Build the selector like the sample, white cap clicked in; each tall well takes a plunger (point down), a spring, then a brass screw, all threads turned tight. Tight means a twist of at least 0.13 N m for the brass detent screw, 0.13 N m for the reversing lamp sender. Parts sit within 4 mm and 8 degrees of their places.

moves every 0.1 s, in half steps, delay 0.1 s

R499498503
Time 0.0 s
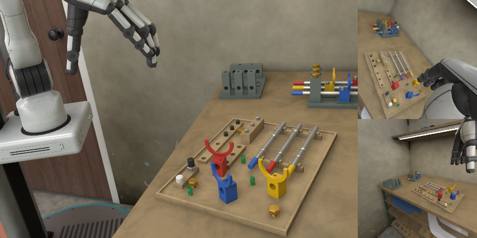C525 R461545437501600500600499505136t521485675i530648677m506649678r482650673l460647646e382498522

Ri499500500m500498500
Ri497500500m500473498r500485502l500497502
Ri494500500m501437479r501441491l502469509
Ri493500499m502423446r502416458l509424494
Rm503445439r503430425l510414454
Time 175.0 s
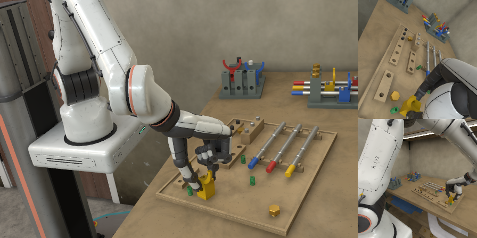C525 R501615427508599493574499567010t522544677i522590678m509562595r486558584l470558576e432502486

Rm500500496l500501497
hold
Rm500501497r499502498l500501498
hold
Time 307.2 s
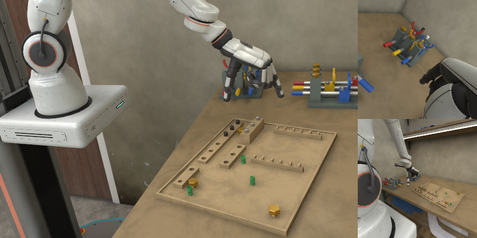C525 R546610523501600501599499486091t522489676i521642678m509562606r486557594l470556584e440472515

R497498484500508500500t500512500i500489500
R497498484500506500500t499511500i500489500
R495500485500506500500t500512500i500488500
R495500485500508500500t500513500i500489500
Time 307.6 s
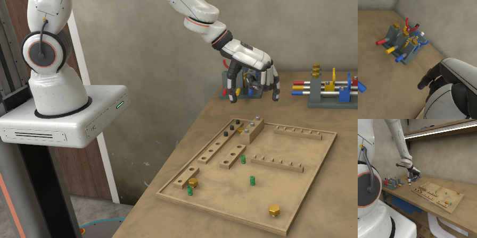C525 R546610519501600501598500480065t521507677i521625678m509562606r486557594l470556584e440472515

R497498484500508500500t500510500i500489498
R497498484500508500500t500509496i500488489
R497498484499508498500t500509490i501488483
R497500484499508498500t501510483i502489482
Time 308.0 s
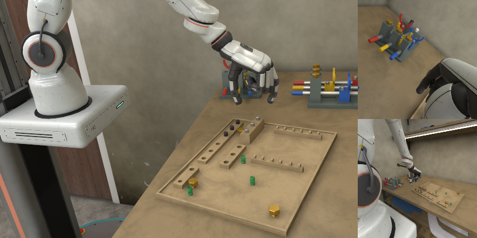C525 R545610516501600501597500474042t522522675i522607671m509562606r486557594l470556584e439471514

R497500484500508500500i502490489
R497500484498506501500t501503491i502490496
R497498484498506501500t501507494i501494499
R497498484500508500500t502511496i501495500
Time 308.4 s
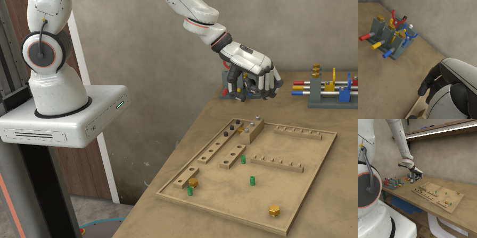C525 R545610513501600501595499469026t523530658i524595657m509562605r486557594l470556584e440472514

R497498484500508500500t501510497i500495500
R495500485500508500500t501507499
R497500484500508500500t500502500
R497500484500506500500t500501500
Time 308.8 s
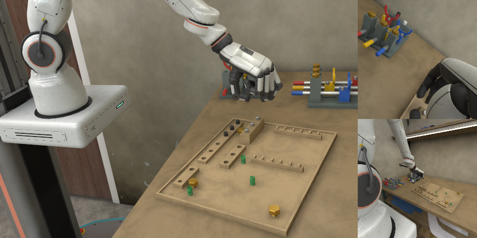C525 R545610509501600501593500463013t524542655i525590657m509561605r486557594l470556584e440472513

R497500484499506498500t500502500
R497500484499508498500t500499499i500498499
R497500484500508500500t501502499i501496499m500500499r500500498l500500499
R497500484500508500500t500502500i500499500m500501500r499500500l500500501
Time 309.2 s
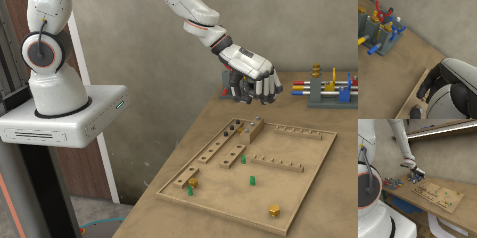C525 R545611506501600501591499458012t524542654i525589657m509561605r486557594l470556584e440472513

R497500484500508500500t500503499i500498499r500500499l500500499
R495500485500506500500t500501500i500501500r500500501l500500501
R497502484500506500500m500500501
R497502484500508500500
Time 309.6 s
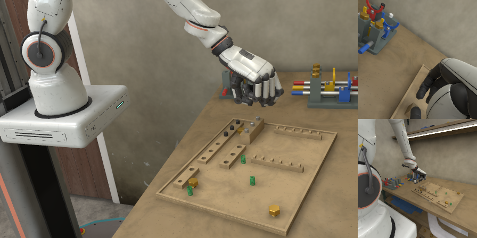C525 R544611502501600501588500453009t525545654i525588656m509562605r486557594l470556584e441472512

R498502486500508500500
R496504486500508500500
R495508485499508498500
R497512488
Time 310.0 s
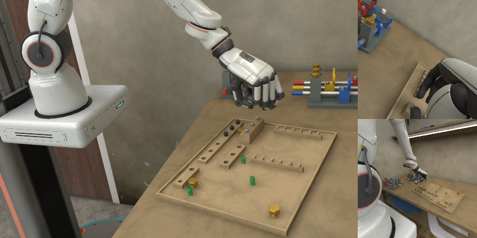C525 R544613499501600501585500448009t525545654i525589656m509562605r486557594l470556585e442473512

R497514495498502501500
R498508496
R499500498500502500500
hold
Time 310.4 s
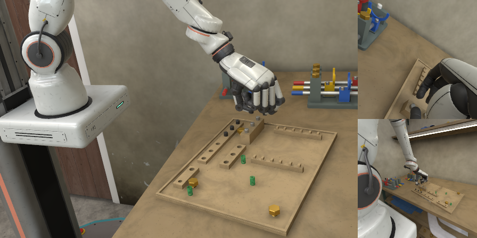C525 R544615498501600501584500446009t525545654i525589657m509562605r486557594l470556585e444474512

hold
R496508502
R496516502
R496518500
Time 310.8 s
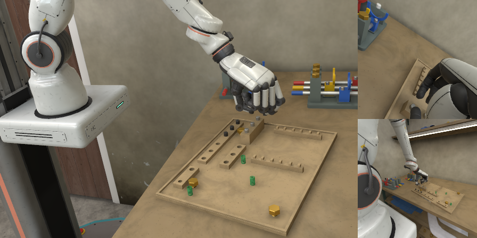C525 R544617498501600501584500446009t525545654i525589657m509562605r486557594l470556585e445474512

R497512499
R497506499
R497500499497498499500
hold
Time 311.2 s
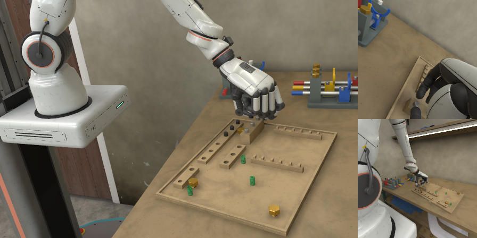C525 R544619498501600501584499446009t525545654i525589657m509562605r486557594l470556585e447475512

R497498499500500500500
hold
hold
Rt500502500i500497500
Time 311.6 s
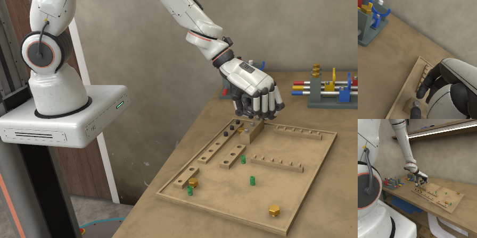C525 R544619498501600500584499446009t525545654i525589657m509562605r486557594l470556585e447475512

Rt500505500i500495500
Ri500495500
Ri501495500
Rt500502500i501495500
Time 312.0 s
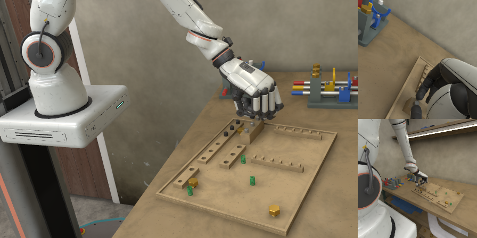C525 R544619498501600500584499446002t525549654i526584657m509562605r486557594l470556585e447475512

Rt500502500i501495500
Rt500503500i500495500
Rt500503501i499500500
Rt500499500i500499499
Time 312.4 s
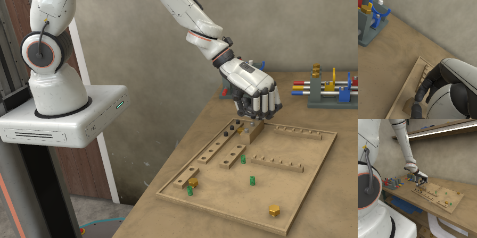C525 R544619498501600500584499446000t525551655i526580658m509562605r486557594l470556585e447475512

Rt500502498i500496497m500500498r500500498l501500498
Ri501495497m500500495r500500496l501500496
Rr500500496
Ri500497499m500500495r500500496l500500496
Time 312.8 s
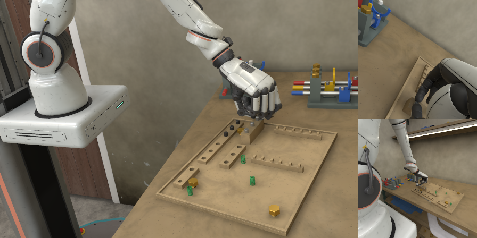C525 R544619498501600500584499446000t524552653i526579656m509562601r486557591l470556581e447475512

Rm500500496r500501496l500501497
Rm500500496
Rr500501497l500501498
hold
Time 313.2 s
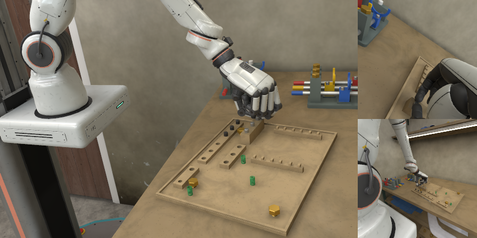C525 R544619498501600500584499446000t524552653i526579656m509562597r486558586l469557578e447475512

hold
R497486499
R498474501
R498468501t501503500i501496499m500501499r499501499
R497468499m500501497r499501498l501501498
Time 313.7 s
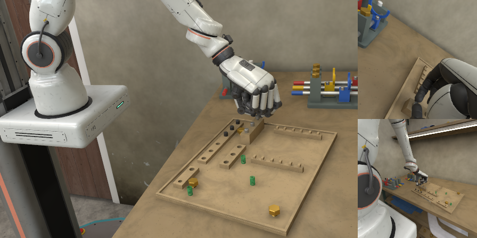C525 R544616498501600500584499446000t524552654i526578656m509562596r486558585l469557577e444473512

R497466499t500502499i500497499
R499460503t500503499
R501452513500498500500
R502446523t500504499
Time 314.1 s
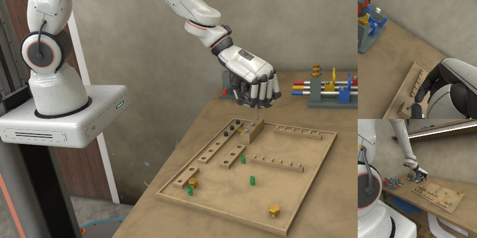C525 R544608499501600500584499446000t524552654i526578657m509563593r486559584l470558576e438471512

R505446544500496500500r500501499
R510452564500494500500i501496498m500500499l500500499
R513462580501492502500t501505498i501495498m500500498r500501498l500501498
R514470593501492502500t501505497i501494497m500501497r500501497
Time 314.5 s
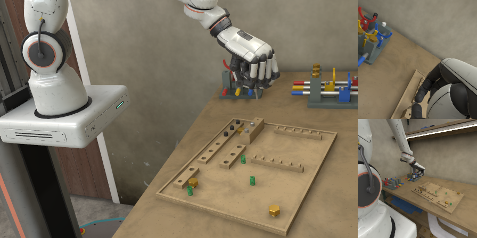C525 R546597510502600500586498449000t524552655i526578657m509563593r486560583l469558575e432469516

R514478597500492500500t501506497m500501497r500501497l500501498
R513484600502490499500t501507497i501493497
R513488600503490501500
R514492597503492501500
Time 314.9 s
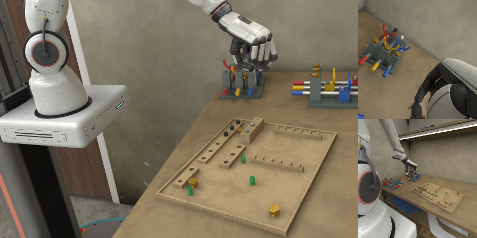C525 R549592533501600500589499455000t524552655i526578657m509564590r486560580l469559573e434470522

R515494599503490501500r499501499
R513496600503490501500
R514498602502492499500
R515498599502492499500
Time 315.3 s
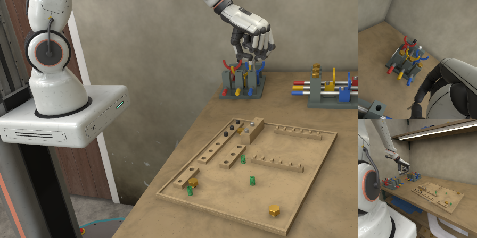C525 R552592555500600500592500461000t524552655i526578658m509564590r485561580l468559572e439473529

R515500599502490499500
R513504595502490499500
R511518581502492499500
R508532565504494498500
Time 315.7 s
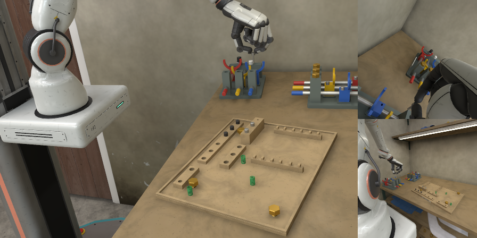C525 R555593577500600500594500467000t524552655i526578658m509564590r485561580l468559572e445479538

R503544540
R501546522502498499500
R501538506502498499500
R500526500t500506497i501494496m500500499
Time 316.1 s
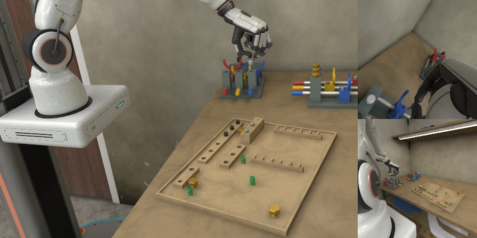C525 R556603585500600501595500469000t524552655i526578658m509564590r485561580l468559572e449483543

R497512497
R497502499t500504498i501495497
Rt501503498i501497498m500500501r500500501
Rm500499503r500499502l501499502
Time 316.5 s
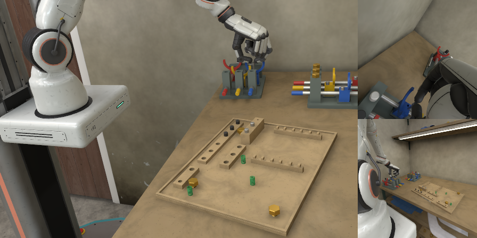C525 R557605585501600501595500470000t524552655i526578657m509564589r485561580l468559572e450484543

R499498498m500499504
R505500497501500497500t500503499r500499502l501499502
R511500495500500496500
R509500496498500496500
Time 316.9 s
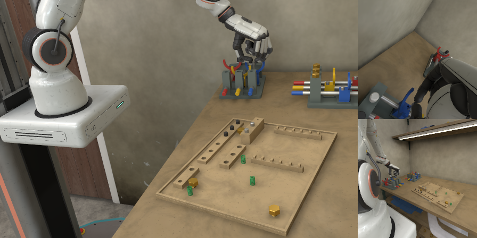C525 R558606585502600502595499470000t525552654i526578657m509563593r485560582l469558575e451484543

R502500499
R497502499
R497502499
R498504496
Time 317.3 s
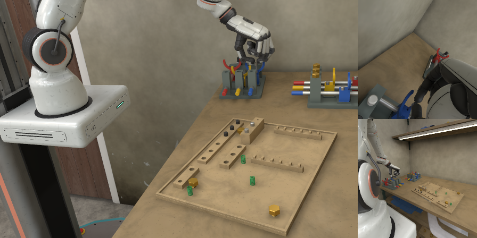C525 R559606585503600501595498470000t524552655i526578657m509563593r485559583l469558575e451485543

R500504496
R500504496
R501502497
R499502498
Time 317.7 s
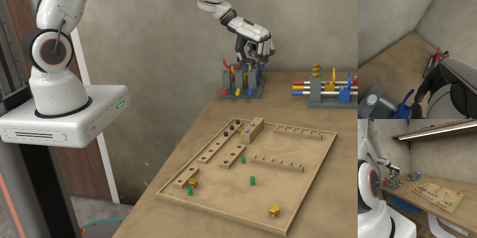C525 R559608584503600501595498470000t524552655i526578657m509563593r485559583l469558575e452486543

R497504499
R496504500
R496504502
hold
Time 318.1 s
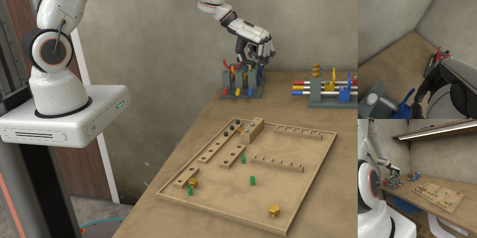C525 R559609584503600501595498470000t524552655i526578657m509563593r485559583l469558575e452486544

hold
hold
hold
R497502499500500496500
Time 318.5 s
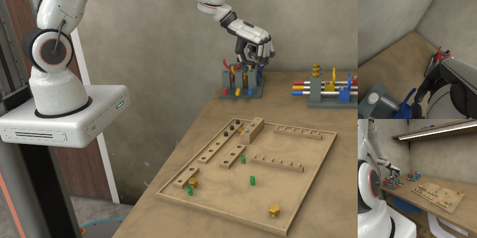C525 R559609585503600501595498470000t524552655i526578657m509563593r485559583l469558575e452486544

R497508499499500494500
R496510500498500492500m500500501l501500501
R496508500498500492500r500500501
R496508500498500492500
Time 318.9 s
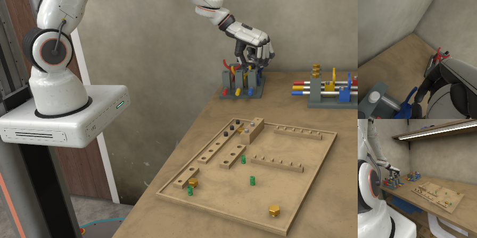C525 R559611585508600500595492470000t524552655i526578657m509563593r486560583l469558575e452486545

R497510499
R497510499
R497508499
R497504499
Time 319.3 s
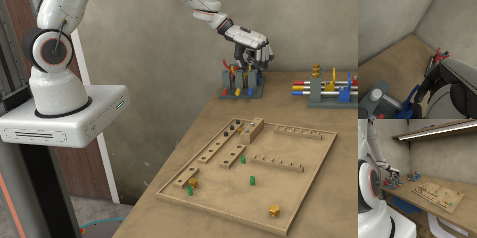C525 R559614585510599499595490470000t524552655i526578657m509563593r486560584l469558576e453487546

hold
R497498499
hold
hold
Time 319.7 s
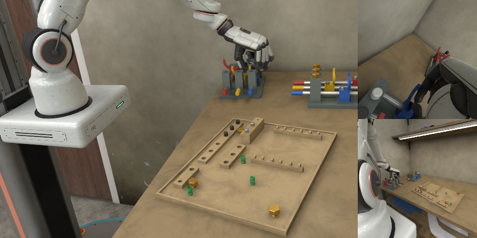C525 R559614585510599499595490470000t524552655i526578657m509563593r486560584l469558576e453488546

Ri500498499
Rt500501499i500499499
Rt500499500i500501500
hold
Rt500497500i500502500
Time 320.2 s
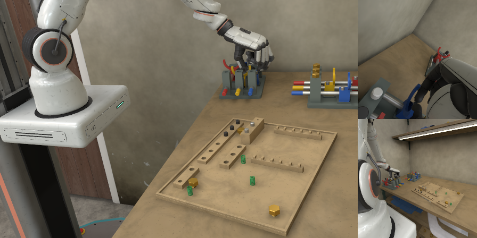C525 R559614585510599499595490470000t524552654i526578657m509563593r486560584l469558576e453488546

Rt500497500i500503500
Rt500494500i499507500m500500503r500499502l500499502
Rt500494500i499509500m500499507r500500504l500498505
Rt500496500m500500508r500501505l501498506
